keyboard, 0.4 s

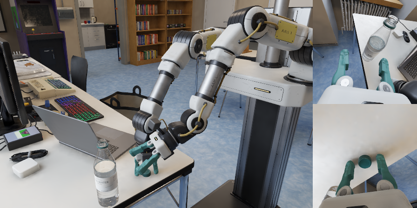R -41 527 669, 0 100 0, 99 0 15, 52. L -57 388 537, -83 49 -27, -31 0 95, 72. Camera 543, 0 38 93, 100 1 0

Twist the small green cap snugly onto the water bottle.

R> d1 f1 x40
